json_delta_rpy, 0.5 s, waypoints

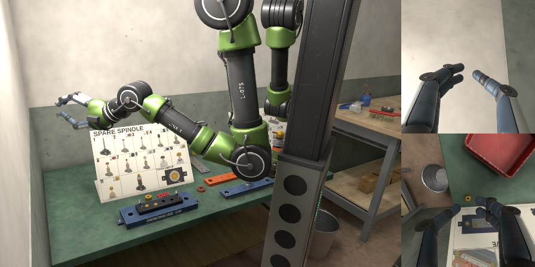R 26 -724 847, -1 2 -100, 49 87 1, 26, tips 0 -22 145, 12 21 147, -12 21 147. L 509 353 1237, 95 29 5, 4 1 -100, 15, tips 0 16 145, 12 -15 146, -12 -16 146. Base. Camera -227 832 1489, 47 -81 -37, -86 -51 4

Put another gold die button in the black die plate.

{"right": {"position": {"x": -0.4, "y": -2.6, "z": -47.1}, "rotation": {"roll": -1.2, "pitch": -0.8, "yaw": -0.3}, "thumb": {"thumb_x": 0.0, "thumb_y": 0.6, "thumb_z": 0.8}, "index": {"index_x": 0.0, "index_y": 0.1, "index_z": -0.1}, "middle": {"middle_x": 0.0, "middle_y": 0.1, "middle_z": -0.1}}, "left": {"position": {"x": 0.5, "y": 0.6, "z": -0.4}, "rotation": {"roll": -0.1, "pitch": 0.0, "yaw": 0.1}, "thumb": {"thumb_x": 0.0, "thumb_y": -0.1, "thumb_z": 0.0}, "index": {"index_x": 0.0, "index_y": -0.3, "index_z": -0.2}, "middle": {"middle_x": 0.0, "middle_y": -0.3, "middle_z": -0.4}}, "base": {"forward": 0.2, "left": -0.1, "turn_left": 0.0}}
